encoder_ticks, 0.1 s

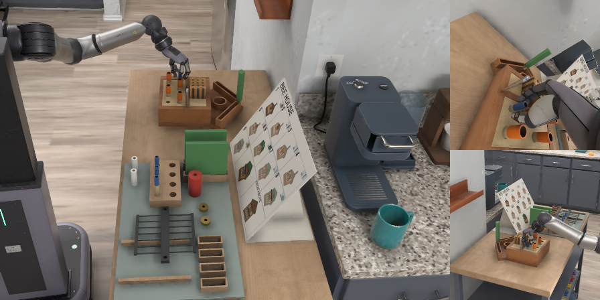R joints 53 8 -104 99 108 -77 24, 239 -598 927, -5 0 -100, -53 -84 2, 19, tips 13 24 105, 20 56 105, 6 56 105, -8 34 53. Torso joints 799. Base. Camera -1289 -403 1897, 74 -19 -65, -19 -98 6
2650,2141,869,3179,3273,1170,2323,19,13,24,105,20,56,105,6,56,105,-8,34,53,799,0,0,2048

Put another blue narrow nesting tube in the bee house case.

2678,2158,842,3195,3254,1141,2290,20,13,23,105,20,56,105,6,56,105,-8,34,55,799,0,0,2048
